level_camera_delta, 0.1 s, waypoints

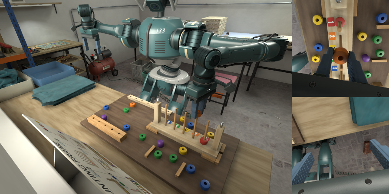R -330 248 968, 0 100 0, -79 0 61, 110. L 181 360 466, 0 100 0, -79 0 -61, 28. Base. Camera 530, -1 52 85, 100 3 0

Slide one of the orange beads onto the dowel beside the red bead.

R499500500 L501535500500500501496 B500500500
